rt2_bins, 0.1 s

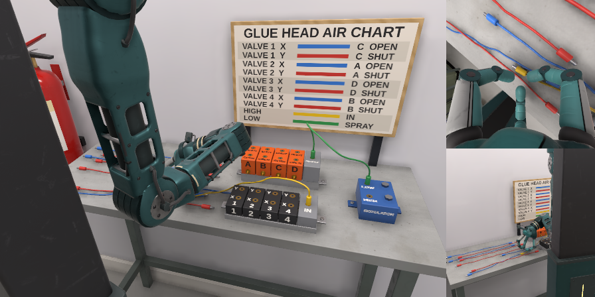R 298 134 32, -13 43 -90, 26 -86 -45, 24, tips 0 -20 137, 18 10 136, -17 10 136. Base. Camera -194 -362 534, 72 50 -48, 54 -84 -5

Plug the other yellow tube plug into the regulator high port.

0 127 130 122 126 128 130 219 128 129 128 127 127 127 129 127 128 128 128 128
